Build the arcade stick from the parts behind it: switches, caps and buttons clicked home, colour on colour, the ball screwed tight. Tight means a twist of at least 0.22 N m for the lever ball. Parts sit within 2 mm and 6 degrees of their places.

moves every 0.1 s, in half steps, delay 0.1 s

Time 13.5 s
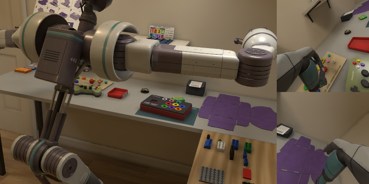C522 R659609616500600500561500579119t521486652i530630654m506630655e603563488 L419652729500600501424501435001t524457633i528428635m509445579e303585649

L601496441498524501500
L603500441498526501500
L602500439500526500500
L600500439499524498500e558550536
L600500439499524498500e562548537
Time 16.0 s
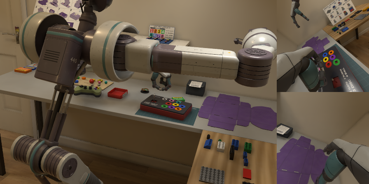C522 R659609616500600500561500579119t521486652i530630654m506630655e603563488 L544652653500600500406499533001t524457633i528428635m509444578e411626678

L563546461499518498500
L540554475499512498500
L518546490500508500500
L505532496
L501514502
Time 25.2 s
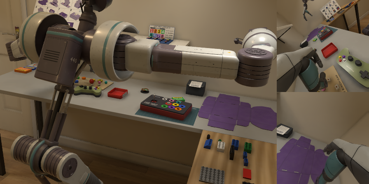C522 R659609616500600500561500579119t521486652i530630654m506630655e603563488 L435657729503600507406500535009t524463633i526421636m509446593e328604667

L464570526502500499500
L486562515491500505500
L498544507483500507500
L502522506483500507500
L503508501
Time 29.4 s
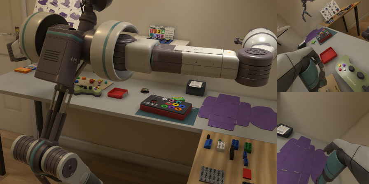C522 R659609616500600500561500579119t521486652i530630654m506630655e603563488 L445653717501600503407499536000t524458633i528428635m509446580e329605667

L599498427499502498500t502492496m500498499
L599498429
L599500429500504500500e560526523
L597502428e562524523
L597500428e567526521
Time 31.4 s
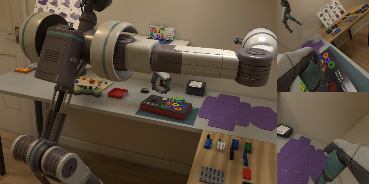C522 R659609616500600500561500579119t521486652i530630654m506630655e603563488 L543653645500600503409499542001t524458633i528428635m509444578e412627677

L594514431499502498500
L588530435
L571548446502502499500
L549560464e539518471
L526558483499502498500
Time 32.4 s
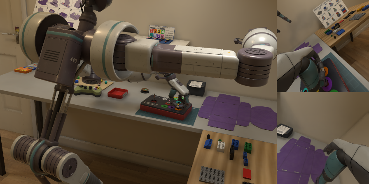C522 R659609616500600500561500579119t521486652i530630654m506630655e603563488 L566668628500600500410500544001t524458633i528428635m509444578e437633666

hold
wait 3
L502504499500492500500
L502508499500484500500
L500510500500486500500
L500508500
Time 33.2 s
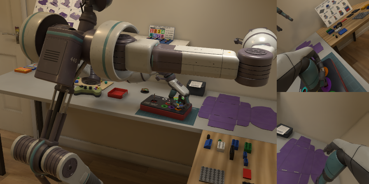C522 R659609616500600500561500579119t521486652i530630654m506630655e603563488 L566669628500600500408500538001t524458633i528428635m509444578e436634665

L500508500t503492497
L500508500
hold
hold
hold
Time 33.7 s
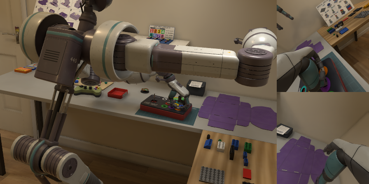C522 R659609616500600500561500579119t521486652i530630654m506630655e603563488 L566670628500600500407501537001t525458633i528429635m509444578e436635664

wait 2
Lt501496498i501505498
Lt499500500i500501500
Lt500501500i500499500
hold
Lt501500499i500498500
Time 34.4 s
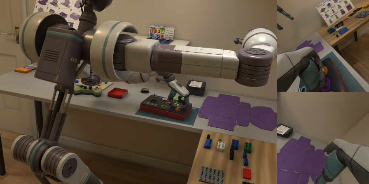C522 R659609616500600500561500579119t521486652i530630654m506630655e603563488 L566670628500600500407500537004t524460633i528428635m509444578e436635664

Lt501501499
Lt501504500i499494501m500500501
Lt500505500i498492501m500501506
Lt499503501i498491501m500500507
Lt499500500i498493501m500500507
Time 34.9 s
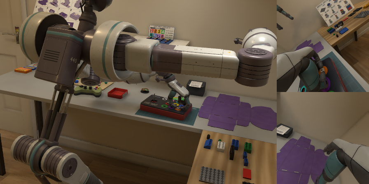C522 R659609616500600500561500579119t521486652i530630654m506630655e603563488 L566670628500600500407500537010t525464633i527423634m509445582e436635664

Lt499498500i498495501m500500507
Li499498501m500501507
L500496500t500496499i500504500m500501503
L500486500t501493497i501508498m500501497
L494478502t501492497i502509497
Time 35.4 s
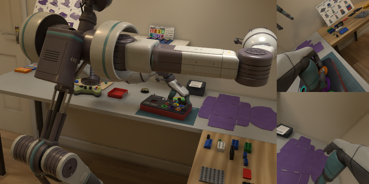C522 R659609616500600500561500579119t521486652i530630654m506630655e603563488 L566670628500600500407500537008t524461632i526421635m509445591e436635665

L483474507t500503501i500498501m500500503
L476480510
L476490510
L483498507
hold
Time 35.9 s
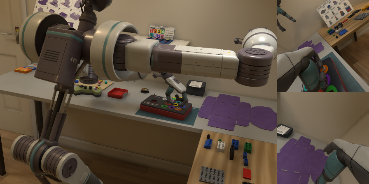C522 R659609616500600500561500579119t521486652i530630654m506630655e603563488 L562665629500600500407500537009t525462633i527421635m509446593e433634667

hold
hold
L500508500
L500516500
L500528500
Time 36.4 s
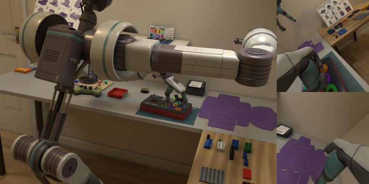C522 R659609616500600500561500579119t521486652i530630654m506630655e603563488 L562666630500600500407500537009t524463633i526421635m509446593e432634667

L500532500
L498536501i499499502
L497536503i499498504
L496534501
hold
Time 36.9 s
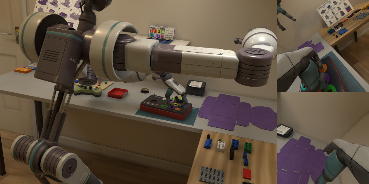C522 R658609615500600500561500579119t521486652i530630654m506630655e603563488 L562668629502600499407503537008t524463633i527423631m509446593e431636666

Li499496506
Li498496507
Li498495507
L494526502t500504500i497488509
L494514502t500508501i496482509
L490490503504498505500i496479509
L489458505503496503500t500504500i496479508e502474518
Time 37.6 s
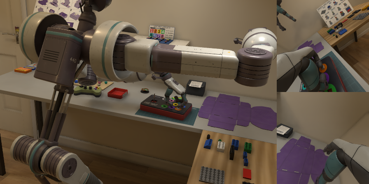C522 R658609616500600500561500579119t521486652i530630654m506630655e603563488 L561667630502600499407502537015t525469633i526420634m509446593e431636666

L476436518501492504500i497482505
L448428533501488502500i501502498
L419448550501486502500i502510495
L401470560500484500500i502511495
L396490564498484501500
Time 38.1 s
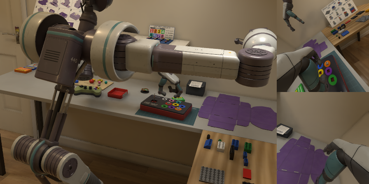C522 R659609616500600500561500579119t521486652i530630654m506630655e603563488 L550654637501600500404501529023t525471633i524409637m509446593e423631672

L396500564499482503500
L399502565501482502500
L398500563501482502500e384488511
L396500564500484500500
L396500564498484501500
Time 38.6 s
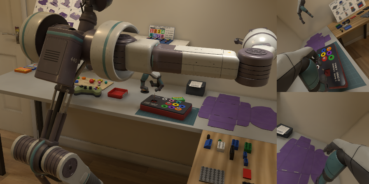C522 R659609616500600500561500579119t521486652i530630654m506630655e603563488 L524653653501600500401501514022t525471633i525412635m509446593e395631676

L396504564499484503500
L397502566501482502500
L397502566501482502500
L396502564500482500500
L398500563498484501500e389462480
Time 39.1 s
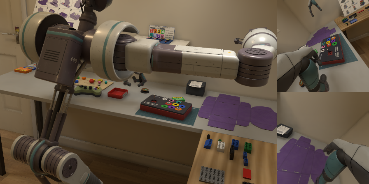C522 R659609616500600500561500579119t521486652i530630654m506630655e603563488 L498653670501600500400501499022t525471633i525412635m509446593e366626675

L396500564498484501500e392456477
L397500566501484502500e395452474
L396502564500482500500e400454468
L398502563500482500500e403450465
L396502564500482500500
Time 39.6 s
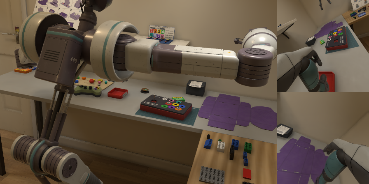C522 R659609616500600500561500579119t521486652i530630654m506630655e603563488 L473653686501600500401501484022t525471633i525412635m509446593e339615669

L397500566500482500500
L396502564498482501500
L398502563500484500500
L396500564501484502500
L396500564501482502500
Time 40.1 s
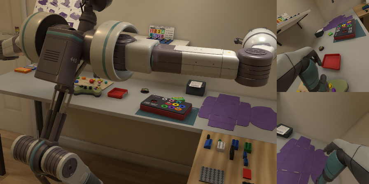C522 R659609616500600500561500579119t521486652i530630654m506630655e603563488 L447653702501600500405501470022t525471633i525412635m509446593e317602659

L396500564500482500500
L396502564500482500500
L396502564500484500500
L396500564500484500500
L396500564500482500500
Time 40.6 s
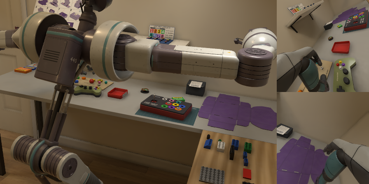C522 R659609616500600500561500579119t521486652i530630654m506630655e603563488 L422653718501600500410501456022t525471633i525412635m509446593e303586649

L396502564501482502500
L396502564501482502500
L396500564500484500500
L396500564500482500500
L396500564500482500500
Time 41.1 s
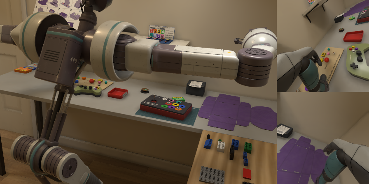C522 R659609616500600500561500579119t521486652i530630654m506630655e603563488 L396653734501600500417501444022t525471633i525412635m509446593e297574643

L398502563501482502500
L398500563501484502500
L398500563500484500500
L396504564500482500500
L398510563503482501500
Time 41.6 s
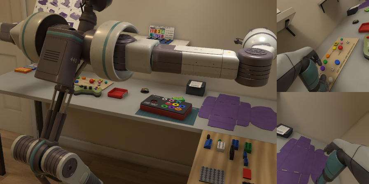C522 R659609616500600500561500579119t521486652i530630654m506630655e603563488 L370653750501600500427500432022t525471633i525412635m509446593e295569641

L405528557503484501500
L417552551501484502500
L439572538501484502500e514536517
L464578524501488502500e513534515
L485564511503492501500
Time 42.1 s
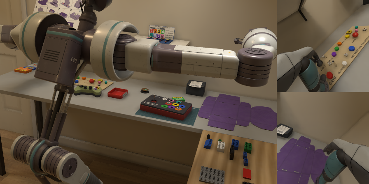C522 R659609616500600500561500579119t521486652i530630654m506630655e603563488 L350664763501600500437500422022t525471633i525412635m509446593e297575643

L496550501501496502500
L500524500
hold
hold
hold
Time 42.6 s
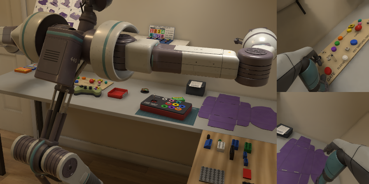C522 R659609616500600500561500579119t521486652i530630654m506630655e603563488 L349672764500600500439500421022t525471633i525412635m509446593e298579645

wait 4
L507510496
L514520491
L517530488
L512530492
L507526496
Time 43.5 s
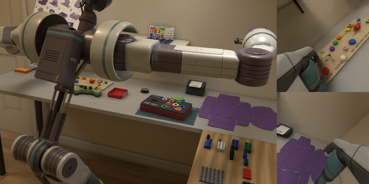C522 R659609616500600500561500579119t521486652i530630654m506630655e603563488 L351675762500600500439500421022t525471633i525412635m509446593e299580645

L504520499
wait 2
L499504498
hold
Li500499501
Lt499499500i500503501
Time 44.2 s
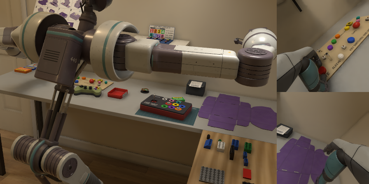C522 R659609616500600500561500579119t521486652i530630654m506630655e603563488 L352679762500600501439501421021t525471633i525413634m509446593e299582645

Lt499497500i500504501
Lt500496500
Lt500496500i500505500
Li500505500
Lt500498500
Lt500501500i500501500
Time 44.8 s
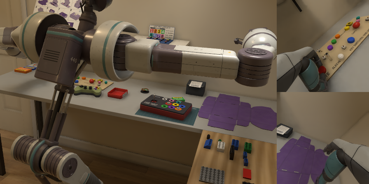C522 R659609616500600500561500579119t521486652i530630654m506630655e603563488 L352679762500600501439501421014t524466633i526418635m509446593e299582645

Lt501497498i501504498m500500497
Lt501492497i501508497m500501496
Lt501491497i501509497m500501496
L500498500t501490497i502510497m500500496
L500490500t501490497m500500496
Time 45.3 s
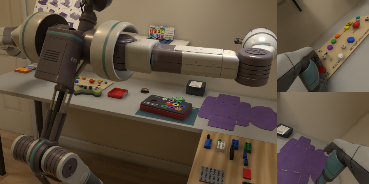C522 R659609616500600500561500579119t521486652i530630654m506630655e603563488 L352679762500600500439500421011t524465632i526421634m509446589e299582645

L500472500m500500496
L501450497i501510496m500500496
L508430493500502500500
L519412488m500500496
L542408479500504500500
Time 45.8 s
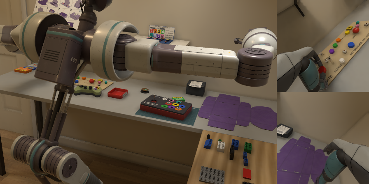C522 R659609616500600500561500579119t521486652i530630654m506630655e603563488 L353668761500600500438500421011t524465633i526421635m509446583e297577644

L563416466500506500500
L582442453t501490496m500499498
L594468445497504499500
L602490443497504499500
L605500442499506498500
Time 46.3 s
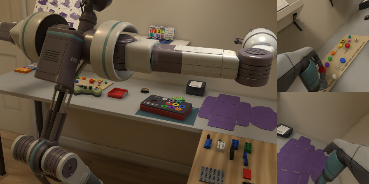C522 R659609616500600500561500579119t521486652i530630654m506630655e603563488 L371653751500600500436500423011t525465633i526421635m509445579e295567640

L605502442500506500500
L605500440500506500500
L605498442
L605500442499506498500
L605500442497506499500
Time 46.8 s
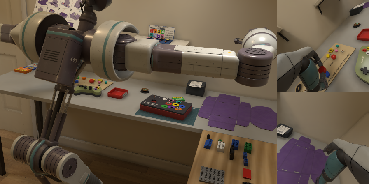C522 R659609616500600500561500579119t521486652i530630654m506630655e603563488 L397653736500600501433500426011t525465633i526421635m509445579e296572642

L605500440497506499500e522548524
L605500442500504500500e525548528
L605500442500506500500
L605500440500506500500
L605500440500506500500
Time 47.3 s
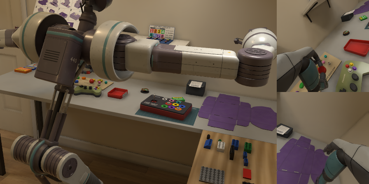C522 R659609616500600500561500579119t521486652i530630654m506630655e603563488 L423653721500600500429500430011t525465633i526421635m509445579e302584649

L605500440500506500500
L605500442
L605500442500504500500
L605500440500506500500e576568541
L605498440500506500500e582564541
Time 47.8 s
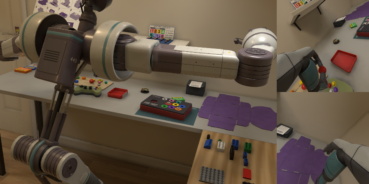C522 R659609616500600500561500579119t521486652i530630654m506630655e603563488 L449653706500600500426500432011t525465633i526421635m509445579e317603658

L605500440500506500500e590564539
L605500440500506500500e597564537
L605500440e601560535
L605500440500504500500e606556532
L605500440500506500500e611552528
